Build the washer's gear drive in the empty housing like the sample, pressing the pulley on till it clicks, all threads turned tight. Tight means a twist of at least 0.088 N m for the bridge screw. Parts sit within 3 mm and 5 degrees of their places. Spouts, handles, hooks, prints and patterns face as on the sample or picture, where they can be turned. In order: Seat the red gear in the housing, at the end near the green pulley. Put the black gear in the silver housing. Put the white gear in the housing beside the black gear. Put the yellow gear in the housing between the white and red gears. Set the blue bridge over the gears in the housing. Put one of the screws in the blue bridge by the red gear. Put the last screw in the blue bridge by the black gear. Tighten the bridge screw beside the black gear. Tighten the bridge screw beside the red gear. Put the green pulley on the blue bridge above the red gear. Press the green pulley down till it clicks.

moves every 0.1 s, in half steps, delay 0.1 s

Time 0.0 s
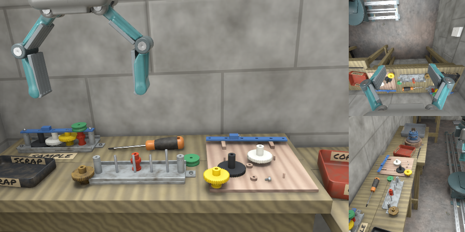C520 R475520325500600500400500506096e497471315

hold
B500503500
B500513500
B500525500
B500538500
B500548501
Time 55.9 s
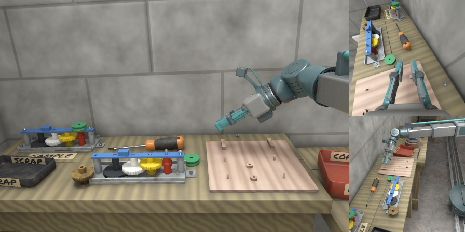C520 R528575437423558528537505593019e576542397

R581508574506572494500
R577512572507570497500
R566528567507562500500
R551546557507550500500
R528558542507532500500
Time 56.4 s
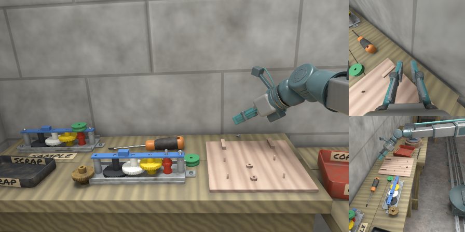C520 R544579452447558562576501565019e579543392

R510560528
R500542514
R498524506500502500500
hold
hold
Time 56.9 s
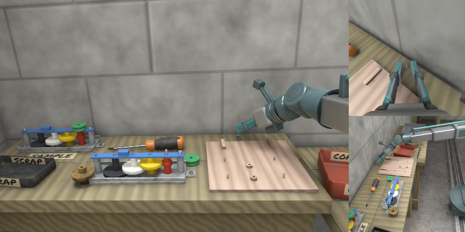C520 R546588456453556568582500557019e578553393

hold
R498508503500500500497
R496516507
R493522510
R493524510
R495522508
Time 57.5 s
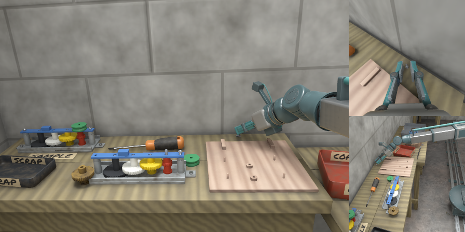C520 R546590457454556568583500556016e577555394

R496520507
R497514505
hold
hold
hold
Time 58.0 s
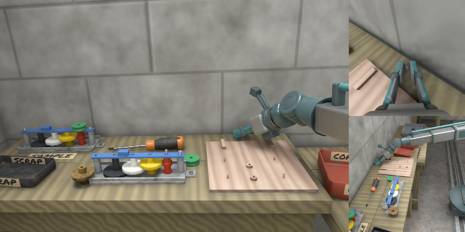C520 R545593459454556568583500556016e576558395

R500500500498500499491
hold
hold
hold
hold
hold
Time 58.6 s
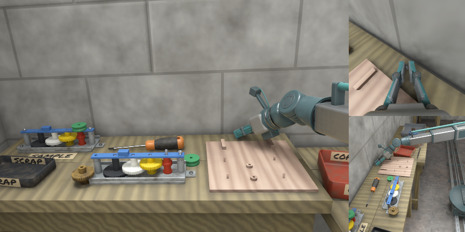C520 R545593459454557568583500557009e576557396

R500500500502500501497
hold
R499492497502498497500
R495474492503492492500
R489454483508480477500
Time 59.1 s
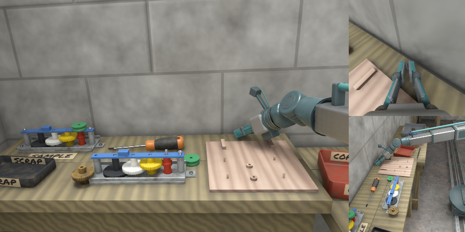C520 R545593459454557568582499557009e576558395

R480438472515464459500
R471434464521450442500
R460436462524440434500
R454448465524436430500
R447464468524432430500
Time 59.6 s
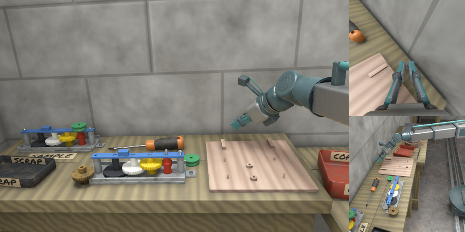C520 R541582453455563563561471574009e572544393

R442478472525428433500
R439488472523426436500
R435492475523422439500
R434496474522422440500
R434496474521418442500
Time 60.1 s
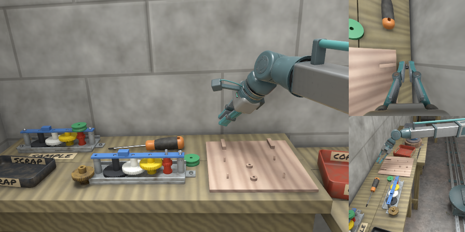C520 R529577447459575552498442581009e560534393

R434496474520418444500
R433494475518416447500
R433496475518414450500
R433496475517412452500
R434496474516410453500
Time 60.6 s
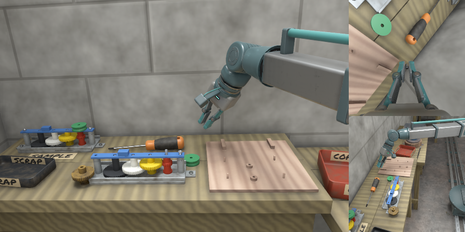C520 R515576442463584540433446551009e545529396

R434494474514410457500
R434494474515408459500
R434494474512406463500
R434494474511404464500
R433494475512404467500
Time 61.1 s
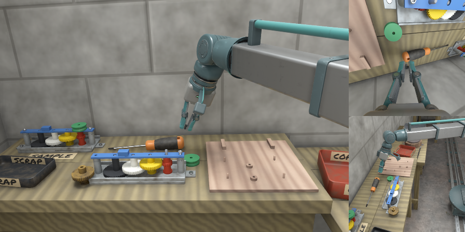C520 R501575436469591527405470491009e530524398

R434496476510404470500
R434496474509402472500
R434494474506402476500
R434494474505400477500
R433494475503400481500
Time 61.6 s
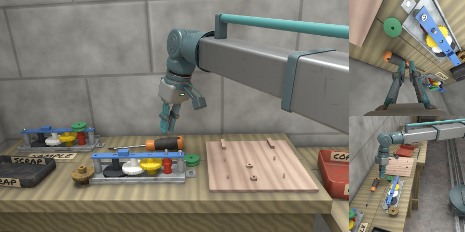C520 R487574431475596514429492430009e514521401

R433494475504400483500
R433494475502400487500
R434494474499398490500
R434494474498398492500
R434494474496398495500
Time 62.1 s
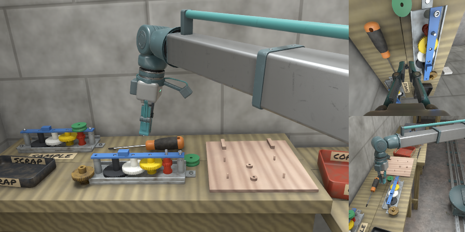C520 R474572426482598500492499400009e497518405

R434494474495398497500
R434494474494398501500
R434494474493398503500
R435494475491400506500
R434494474490400508500
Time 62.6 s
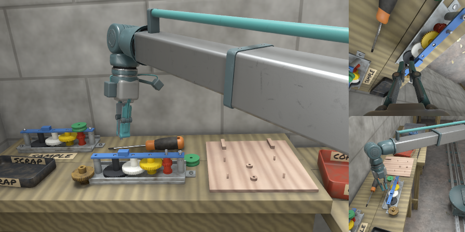C520 R460571420489598486561495421009e481517408

R439500477489404510500
R445508478488412511500
R454520482488426511500
R463534483491440511500
R476534489493458507500
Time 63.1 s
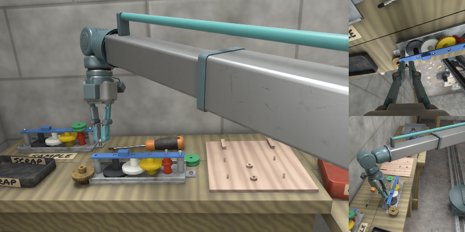C520 R447572415496596473597497475009e465519411

R487526494
hold
R498502499499496502500
hold
hold
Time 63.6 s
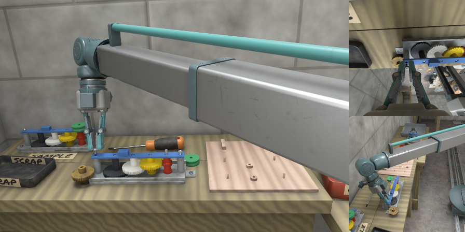C520 R444576414499595470600499494009e461523412

R500500500
R500500500501502498500
R500502500502512497500
R500502500503526492500
R503502499503542488500
R503502499505550484500
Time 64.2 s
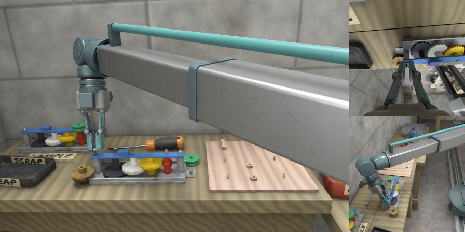C520 R444576414498596471599498489009e461523411

R503502499504548486500
R501504498505540489500
R501504498503526492500
R501506498
R500508500
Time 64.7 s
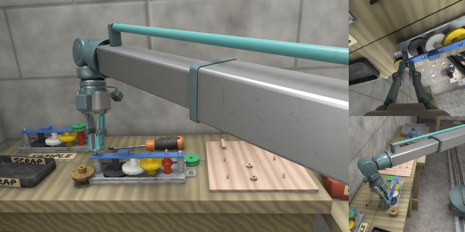C520 R445577414499597474590490458009e462524409

R500510500
R500510500
R500510500
R500506500500500500504
hold
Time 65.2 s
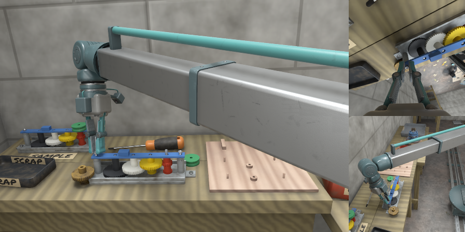C520 R445579414499597474590490457009e461525409

hold
hold
hold
R500500500
hold
hold
hold
R500500500500500500510
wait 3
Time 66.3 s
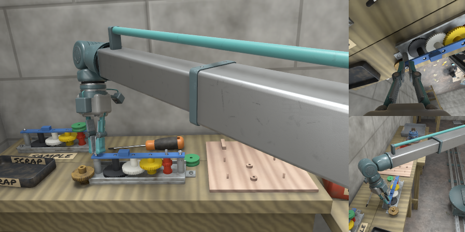C520 R445579414499597474590490457012e462525409

hold
hold
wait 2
R500500500507480504500
R499498497512458510500
R499498494520430513500
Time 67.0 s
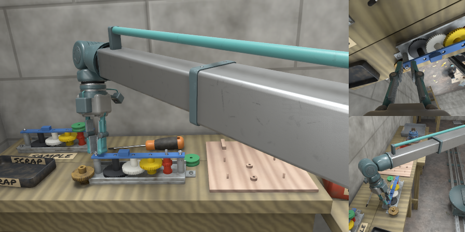C520 R445579414499597476592491462019e462525409

R498498492525408516500
R498500489529396514500
R498502489528396511500
R498504492524410506500
R499508494519428503500
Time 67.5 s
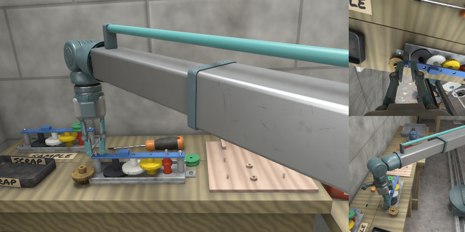C520 R444579412499600493597502525019e461523399

R498506499512456500500
R500504500507478500500
hold
R500502500
hold
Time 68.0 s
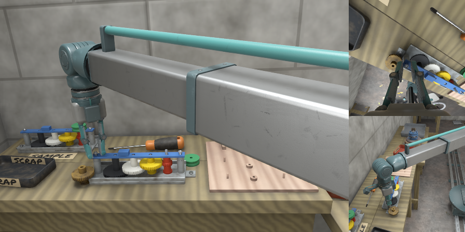C520 R444579412500600500587500549019e461524393

hold
R500502500500504500488
R500502500500514500500
R500502500500552500500
R497502501500594500500
R499502502500626500500
R499502502500640500500
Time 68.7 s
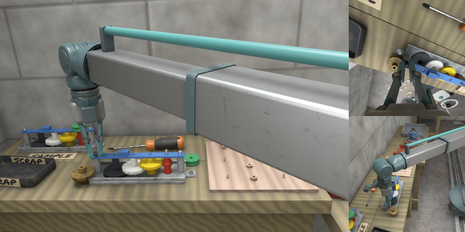C520 R444579411500600500596500527009e461524393

R500502500500644500497
R500502500500646500500
R500502500500646500500
R502502501500646500500
R502502501500646500500
